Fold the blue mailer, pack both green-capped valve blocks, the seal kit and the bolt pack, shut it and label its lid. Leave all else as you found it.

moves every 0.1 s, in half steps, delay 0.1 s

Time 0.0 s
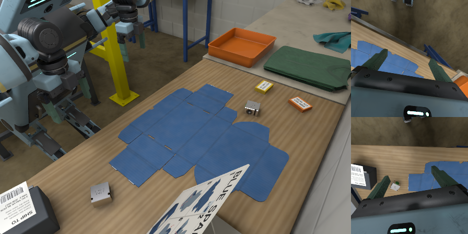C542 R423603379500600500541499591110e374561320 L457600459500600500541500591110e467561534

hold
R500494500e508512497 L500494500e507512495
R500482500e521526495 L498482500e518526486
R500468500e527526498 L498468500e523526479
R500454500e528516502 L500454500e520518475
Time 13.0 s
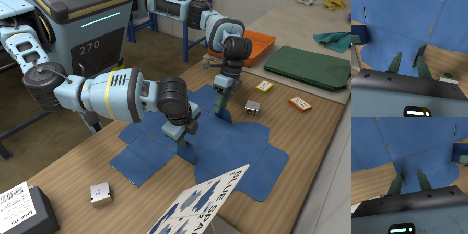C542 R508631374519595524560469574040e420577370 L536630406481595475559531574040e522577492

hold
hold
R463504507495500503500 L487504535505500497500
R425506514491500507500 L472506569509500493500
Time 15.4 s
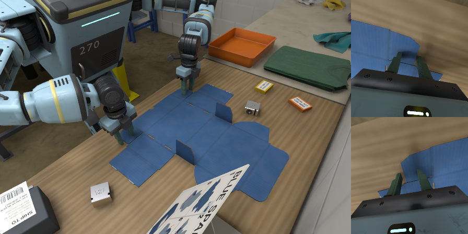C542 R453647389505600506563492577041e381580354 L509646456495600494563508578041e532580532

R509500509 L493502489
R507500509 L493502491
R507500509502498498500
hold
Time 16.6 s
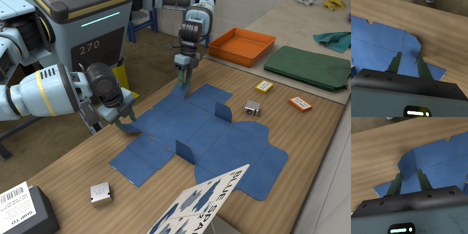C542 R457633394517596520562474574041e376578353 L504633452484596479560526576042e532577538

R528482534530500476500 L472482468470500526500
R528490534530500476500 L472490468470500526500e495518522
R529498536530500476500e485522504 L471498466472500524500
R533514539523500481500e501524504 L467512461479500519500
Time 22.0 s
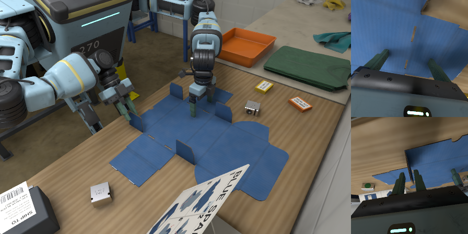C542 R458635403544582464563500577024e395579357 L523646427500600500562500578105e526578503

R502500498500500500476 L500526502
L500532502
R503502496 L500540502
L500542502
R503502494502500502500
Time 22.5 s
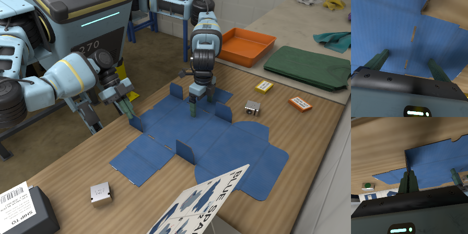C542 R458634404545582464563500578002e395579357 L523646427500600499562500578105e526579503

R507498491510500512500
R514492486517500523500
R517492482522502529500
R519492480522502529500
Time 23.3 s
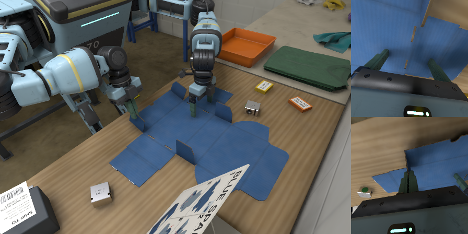C542 R462631400518597486563499578002e395573356 L523646427501600499562500578105e526579503

R526502475520502527500
R526504475520502527500
R528508476519502525500
R528510474517500523500e536500515
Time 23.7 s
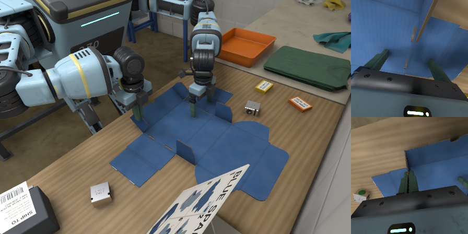C542 R466630397497600504563499578002e400573358 L523646427501600499562500578105e526579503

R535516469510500516500
R539522465503502506500
R542530463
R539536465
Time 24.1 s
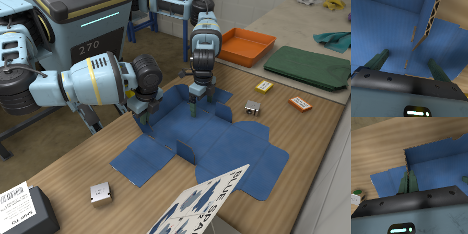C542 R471631393483597515563499578003e407573361 L523646427501600499562500579105e526579503

R537544467
R530546472
R519536480
hold
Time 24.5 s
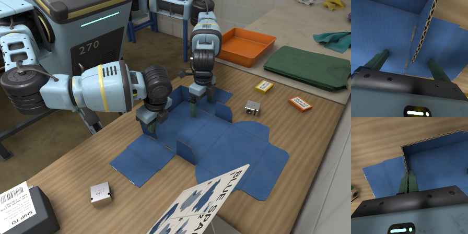C542 R477635388482597516563499578002e412576364 L523646427501600499562500579105e526579503

L499542504
hold
L499542504505500497500
L499542504498500488500
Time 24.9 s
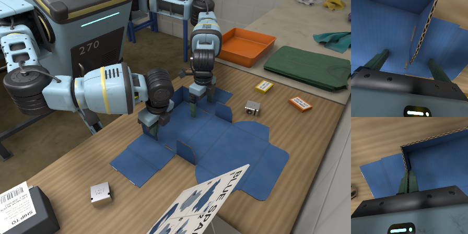C542 R479637387483598515563499577002e412576364 L523646427501600499562500579105e526579503

L499540504489500476500
L499540504484502469500
L499538504484502469500
L499540504486502472500
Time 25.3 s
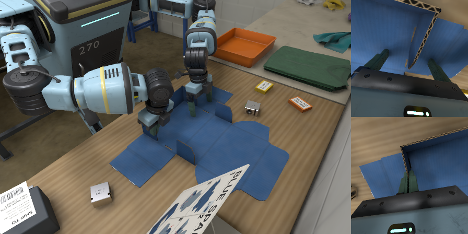C542 R479637387484598514563499577002e412576364 L523646427514598489562500579105e528578507

L497540504487502476500
L497540504496502485500
L497540504503500494500
hold
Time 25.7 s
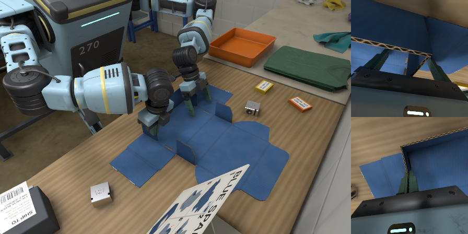C542 R479637387484598514563499577002e412576364 L522645427530592476562500579105e529578511

hold
R503504496500500500500
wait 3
R503504496500500500524
hold
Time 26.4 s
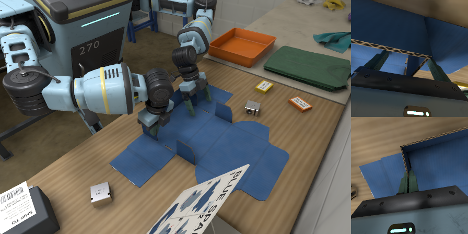C542 R479637387484598515564499577002e412576364 L522645427530592476562500579105e529578511

hold
hold
R504500499500500500513
R509476491496498499500
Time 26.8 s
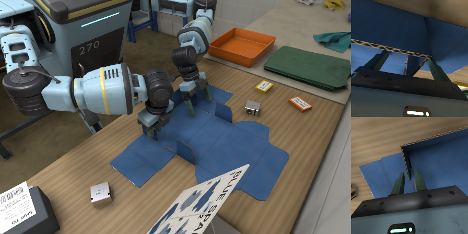C542 R479637386484598515564499577026e412576364 L522645427530592476562500579105e529578511

R518446484494498497500
R545448464493500491500
R571472443490500486500
R584490431488500484500
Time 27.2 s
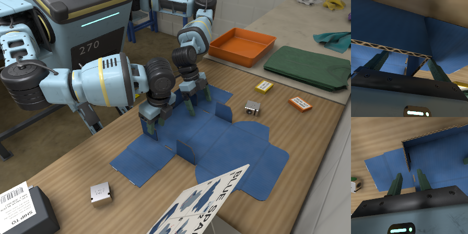C542 R483628383487599511563500578039e414572365 L522645427530592476562500579105e529578511

R589494428486500484494
R582508431486500484500
R571524439488500486489
R548540458491500491500
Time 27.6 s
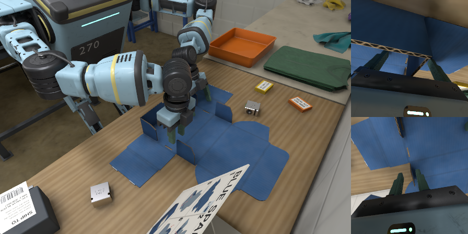C542 R499626371497600503563500578033e424570372 L522645427530592476562500579105e529578511

R523548481
R507540493
hold
hold
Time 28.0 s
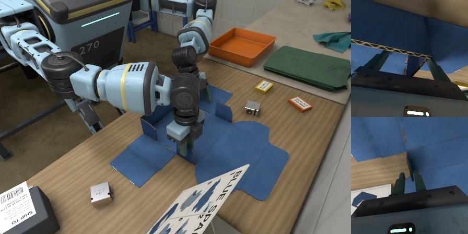C542 R506635364502600498563500578024e429574377 L522645427530592476562500579105e529578511

hold
hold
R505506497
R505508495
hold
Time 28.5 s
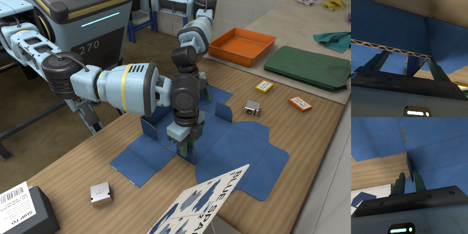C542 R507635364503600498563500578024e429574377 L522645427530592476562500579105e529578511

hold
hold
R503504496500500500476
hold
hold
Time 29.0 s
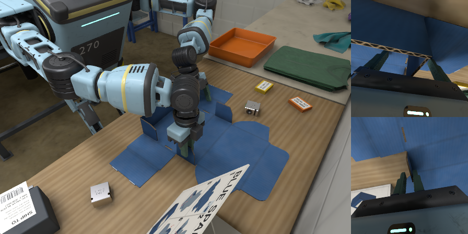C542 R507635364503600498563500578011e429574377 L522645427530592476562500579105e529578511

hold
L499542504
hold
R499502494496500497500
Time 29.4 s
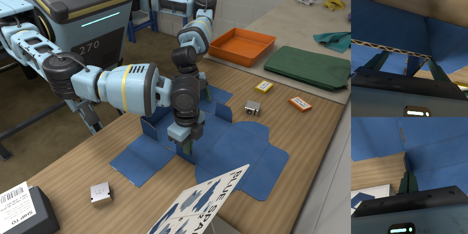C542 R507635364504600498563499578002e429574377 L522645427530592476562500578105e529578511

R494496497488502488500
R490492501480502481500
R486492502477500477500
R483492504477500475500
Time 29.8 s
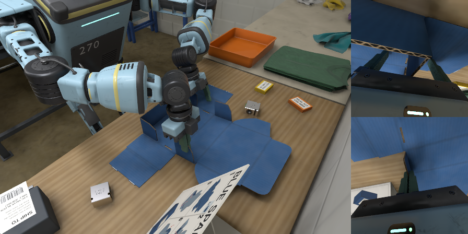C542 R506634365513599491563499578002e422573371 L522645427530592476562500578105e529578511

R481492505475502474500
R479494509477502475500
R474496514482500481500e459488476
R467498522491500491500
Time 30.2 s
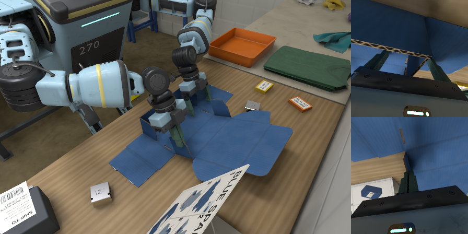C542 R502631368532591475563499578002e410572362 L522645427530592475562500578105e529578511

R462504529496500497500
R460508537
R462516543505494507500 L505542507
R462528543509494511500
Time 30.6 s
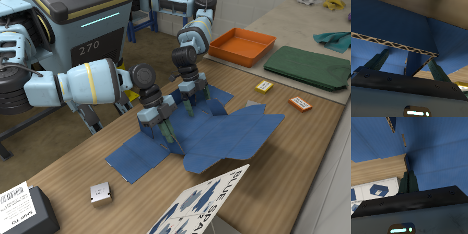C542 R494630372539586467565499576003e404571359 L522645427529592475564500577105e529577511

R462540541512494516500
R462552539514494518500
R467562534514494518500
R474568527512494518500
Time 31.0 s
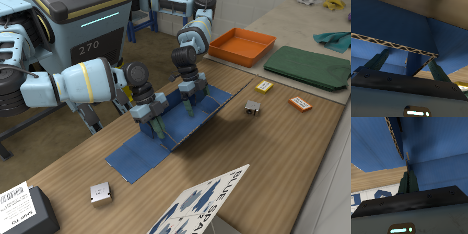C542 R488633378536589471565499576003e401571358 L522645427529592475564500577105e529578511

R488556516
R499542508507494511500
hold
hold
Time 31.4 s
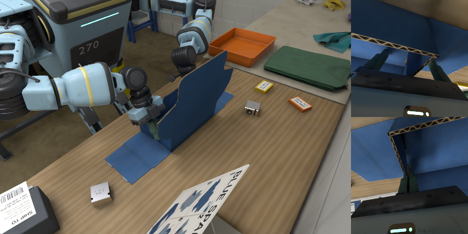C542 R483638382531592475564499576003e400574358 L522645427529592475564500577105e529578511

R506530499
R504532501
R504532501
hold
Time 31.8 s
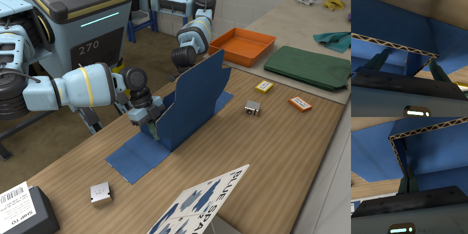C542 R483639382531592475564499577003e401574358 L522645427529592475563500577105e529578511

hold
hold
L510526503503496494485
L512514502499496490461
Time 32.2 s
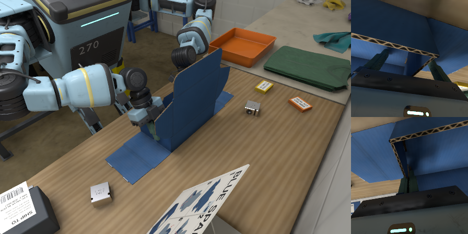C542 R483639382531592475564499577002e400575358 L522645427530592475563500577105e529578511

L516510498
R502520498 L512512498499498496460
L510512499499500496468
L506512501498500498461
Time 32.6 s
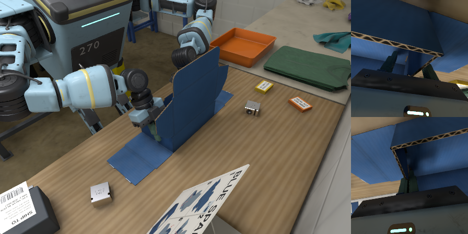C542 R484640382531592476563499578002e401575358 L524645426533591475562499578054e529577511

hold
L504512503498500498468
hold
L502512502498500500500
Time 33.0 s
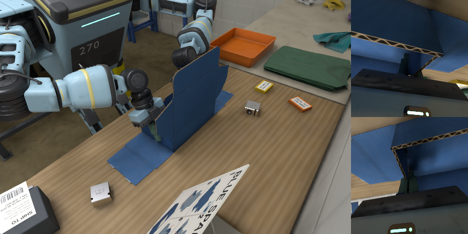C542 R484640382531592476563499578002e401575358 L524645426533591474562500578009e529578511

hold
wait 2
R502502498500500500500
hold
hold
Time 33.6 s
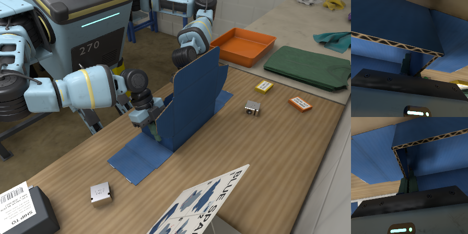C542 R484640382531592476563499578002e400575358 L524645426532591473563501578003e529578511

hold
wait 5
R500500500500500500520
hold
L504512503
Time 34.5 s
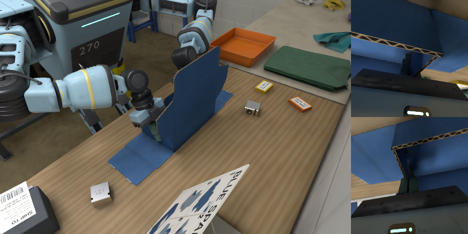C542 R484640382531592476562499578003e400575358 L524645426532591473563501578003e530578512

hold
R502498500500500502500
R495472503505502509500 L504516503
R487438506508502513506 L504522503
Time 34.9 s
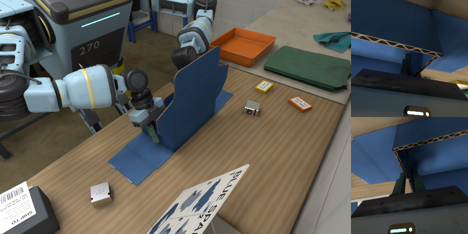C542 R484640382531592476563499578022e401574358 L524645426532591473563501578003e529578512

R480416501510500514500
R473416492514500514513
R459448464518500515500
R445486434518498515508
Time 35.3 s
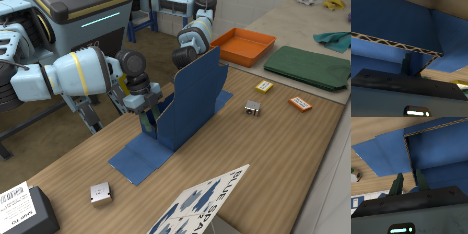C542 R479624382522596483563499578035e398566357 L524645426532591473563501578003e529578511

R435508418520498517500
R435512418520500517507
R437512418518500515500
R438512421518500513500e450502493
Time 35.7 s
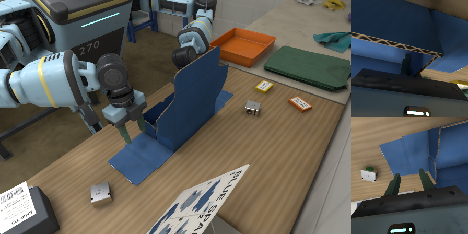C542 R466623367511599497563495578050e385567353 L524645426532591473563501578003e529578512

R461508448513500510500
R487504480
hold
hold
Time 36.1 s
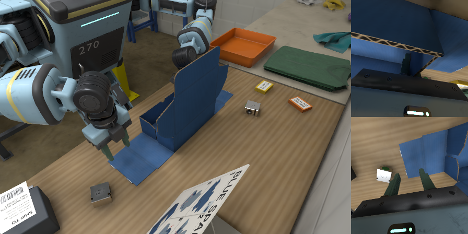C542 R458624356505600506563492578050e378567352 L524645426532591473563501578003e529577511

hold
hold
R504500501
hold
R502500500
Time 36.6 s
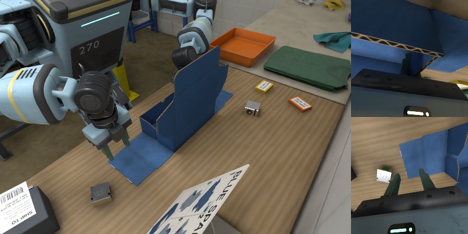C542 R458624356504600506563493577050e378567352 L524645426532591473563501578003e529577511

hold
hold
R500548502500502500500
R497592504
R496602501500502500500
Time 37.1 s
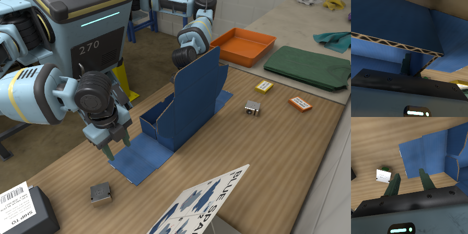C542 R458627357505600506563493577050e378568352 L524645426532591473563501578003e529577511

R498582500
R500562500
R500542500
R502522500
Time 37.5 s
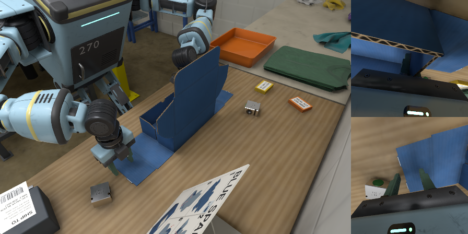C542 R457645357505600506564493576050e378576353 L524645426532591473563501578003e529577511

hold
hold
R505504505
R509502509
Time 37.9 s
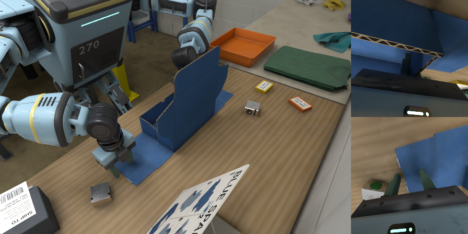C542 R457647357505600505564493577050e378577353 L524645426532591473563501578003e529577511

R514502514502500500500
R514502514
hold
hold
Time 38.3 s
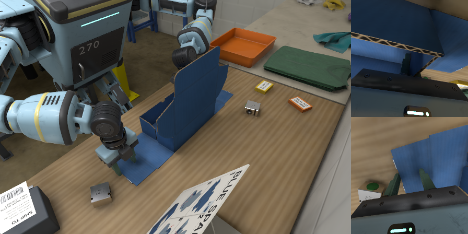C542 R458647359504600505564494576051e380577353 L524645426533591473562501578003e529577511

R505494505
R505486505502500498500e498488498
R507476505507500493500
R507472505514500490500
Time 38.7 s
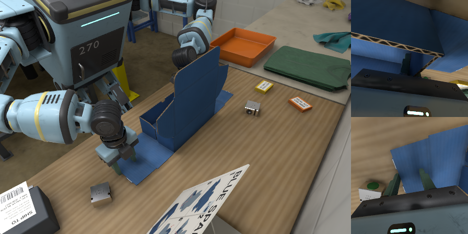C542 R458646359504600505564494576051e380576353 L524645426533591473563501578003e529578511

R511466510518500484500
R514464512523500481500
R516464516525498479500
R518470519527498478500
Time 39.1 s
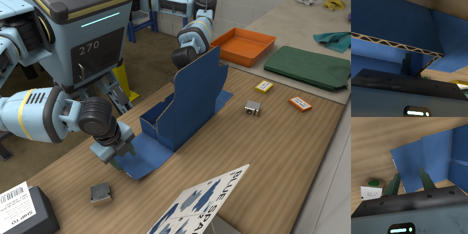C542 R459640360512598514564482575051e375575352 L524645426533591473562501578003e529578512

R521476521527500478500
R523482523525500479500
R523490525523500481500
R524502528523498483496
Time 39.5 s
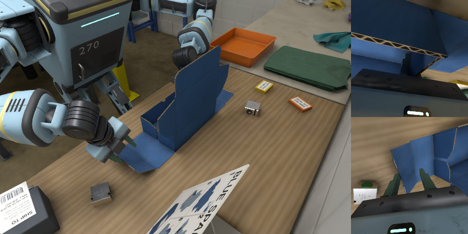C542 R461633362527591532559458569052e370576352 L524645426533591474562500578003e530578512

R524516528520498485500
R524528528518500486485
R520540527
R516554527509498495479 L493522493500504500500
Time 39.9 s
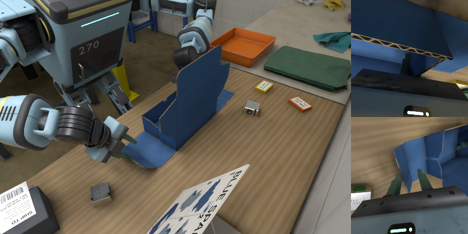C542 R463631364534585540555447565042e368579353 L525645427533591474561500579003e530578512

R514562518
R503534494503500496480
R495522491
R494514487 L498522500
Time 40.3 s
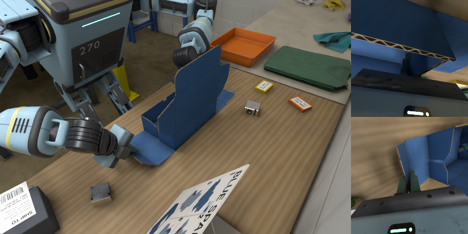C542 R465640367536582544553443563003e369583353 L525645426533591474562500579003e530578512

hold
R495504489
hold
hold
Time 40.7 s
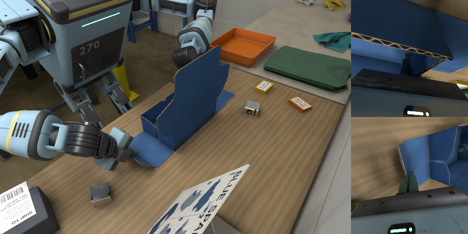C542 R465641367537581545552441562002e369584354 L524645426533591474562500579003e529578512

R495492491493500505500e501482496
R497478494491500507500
R503466496486500510500
R506460501484500512500
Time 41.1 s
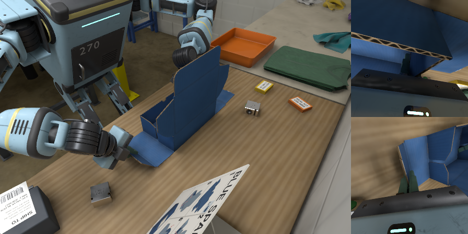C542 R465639367536583543553444563002e369582353 L524645426533591473562500578003e530578511

R509456505482500512500
R513456510484500512500
R518458515484500510500
R522462519489498507512
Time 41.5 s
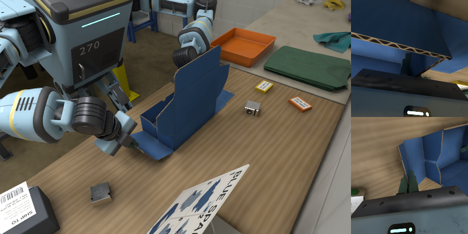C542 R466632369529589535558454568002e374576352 L524645426532591473562501578003e530578512

R530466530498498500500
R539468540509500491529
R542472544514500488500
R540474544514500488523e518498503
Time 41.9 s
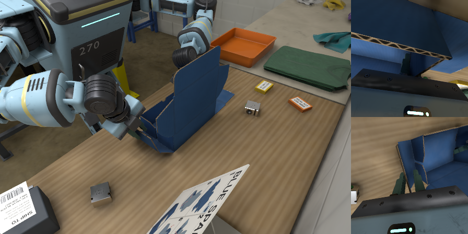C542 R472623375527591533559458569029e380574353 L524645426533591474562500578003e529578511

R540478544509500491500
R538482544503500496521
R537488542
R533492537
